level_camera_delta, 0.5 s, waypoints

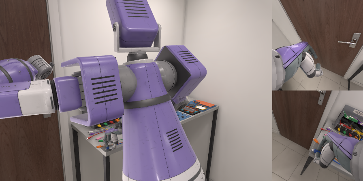R -134 571 918, -16 97 -18, -69 2 72, 2, tips 18 35 106, 18 58 108, 7 45 64, -10 43 57. L -438 295 793, 3 94 34, 100 0 -9, 12, tips 18 -28 106, 18 -66 108, 6 -44 74, -10 -40 66. Base. Camera 1428, 0 27 96, 100 -1 0

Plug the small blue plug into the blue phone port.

R490499486500458500498t500504498i500496498m500500501r500500501 L500500500500500500501t500500501i500500499m500500500r500500500
